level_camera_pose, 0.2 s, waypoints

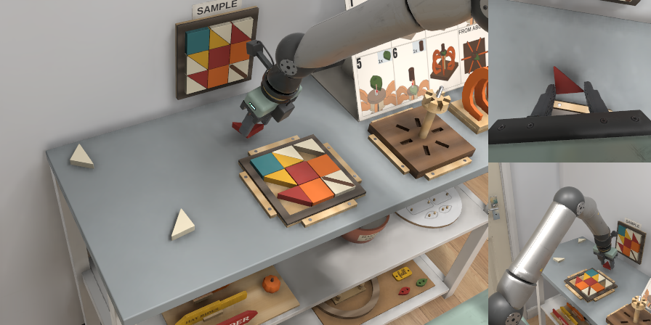R 84 774 890, -24 94 25, 72 0 69, 46. Camera 823, 6 70 71, 100 -8 0
R521694473476594525572500569046

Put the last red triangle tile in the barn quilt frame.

R525690471475594525574502567041
